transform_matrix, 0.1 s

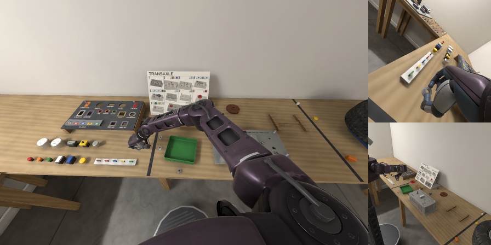R 512 96 66, -1 0 -100, 31 95 0, 6, tips 15 25 90, 15 51 92, 5 37 54, -9 35 48, -18 35 44. Base. Head -20 50. Camera 123 -30 671, 60 -22 -77, -34 -94 0
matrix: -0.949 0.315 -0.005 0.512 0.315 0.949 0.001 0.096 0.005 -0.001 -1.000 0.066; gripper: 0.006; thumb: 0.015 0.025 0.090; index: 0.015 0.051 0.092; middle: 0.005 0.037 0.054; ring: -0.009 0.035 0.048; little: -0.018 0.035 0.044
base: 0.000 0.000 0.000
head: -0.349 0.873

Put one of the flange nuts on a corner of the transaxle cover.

matrix: -0.949 0.315 -0.004 0.511 0.315 0.949 0.000 0.096 0.004 -0.001 -1.000 0.066; gripper: 0.000; thumb: 0.015 0.029 0.088; index: 0.016 0.047 0.089; little: -0.018 0.034 0.044
base: -0.024 -0.023 0.000
head: -0.348 0.873
